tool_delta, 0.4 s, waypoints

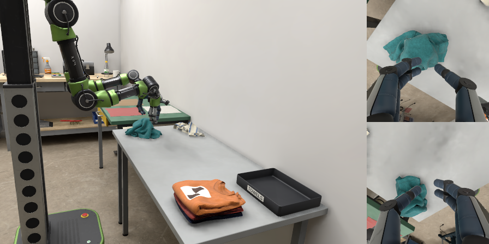R -140 424 1567, 1 99 14, -30 13 -94, 25, tips 0 -22 145, 12 20 147, -12 20 147. L -216 422 1721, 11 99 -7, 90 -13 -41, 25, tips 0 22 145, 12 -21 146, -12 -21 146. Base. Camera 1372, 1 27 96, 100 -5 0

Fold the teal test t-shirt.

R478455543495501441505t500497500i500503500m500503500 L504406517505500542509t500504500i500496500m500495500 B500500500
